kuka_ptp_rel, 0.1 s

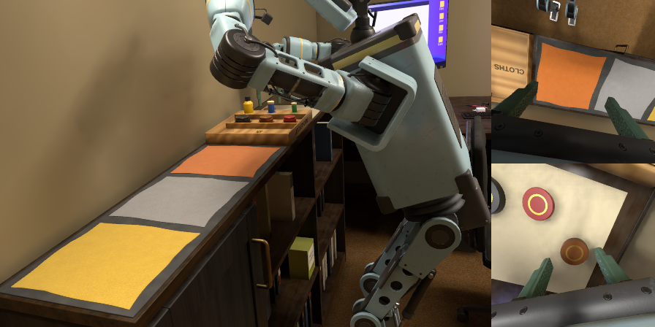R joints 118 59 -89 86 93 -97 87, 528 -411 42, 0 0 -100, 86 50 0, 70. L joints 140 41 -76 104 122 -115 73, 384 198 259, 0 0 -100, 0 100 0, 110. Torso joints 451. Base. Camera -106 1345 429, 38 -86 -33, -92 -37 -10

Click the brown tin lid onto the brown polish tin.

R: PTP_REL {A1 -0.81, A2 0.05, A3 -0.08, A4 0.13, A5 -0.35, A6 0.80, A7 0.04}
